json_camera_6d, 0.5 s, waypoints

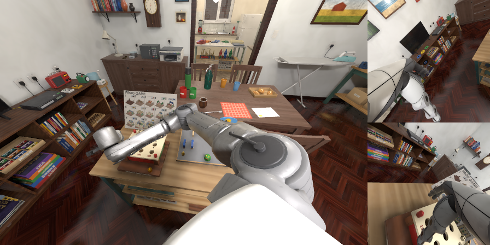R -355 137 687, 6 67 74, -52 -61 60, 104, tips 9 -10 133, 26 112 135, 7 112 135, -11 43 71. L -511 262 47, 0 74 67, 84 36 -41, 104, tips 9 10 133, 25 -112 135, 6 -113 135, -11 -113 131. Base. Head -42 42. Camera 719, 0 -74 -67
{"right": {"position": [-0.355, 0.137, 0.687], "rotation": [-0.852, 0.421, -0.312, -0.521, -0.611, 0.596], "gripper": 0.104, "thumb": [0.009, -0.010, 0.133], "index": [0.026, 0.112, 0.135], "middle": [0.007, 0.112, 0.135], "ring": [-0.011, 0.043, 0.071]}, "left": {"position": [-0.511, 0.262, 0.047], "rotation": [0.546, -0.561, 0.622, 0.838, 0.364, -0.407], "gripper": 0.104, "thumb": [0.009, 0.010, 0.133], "index": [0.025, -0.112, 0.135], "middle": [0.006, -0.113, 0.135], "ring": [-0.011, -0.113, 0.131]}, "base": [0.000, 0.000, 0.000], "head": [-0.733, 0.734]}

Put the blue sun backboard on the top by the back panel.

{"right": {"position": [-0.285, 0.095, 0.689], "rotation": [-0.852, 0.417, -0.316, -0.520, -0.607, 0.601], "gripper": 0.066, "thumb": [0.012, 0.011, 0.134], "index": [0.026, 0.090, 0.135], "middle": [0.007, 0.091, 0.135], "ring": [-0.011, 0.043, 0.071]}, "left": {"position": [-0.511, 0.262, 0.047], "rotation": [0.551, -0.558, 0.620, 0.835, 0.368, -0.410], "gripper": 0.104, "thumb": [0.009, 0.010, 0.133], "index": [0.025, -0.112, 0.135], "middle": [0.006, -0.113, 0.135], "ring": [-0.011, -0.113, 0.131]}, "base": [0.000, 0.000, 0.001], "head": [-0.733, 0.734]}
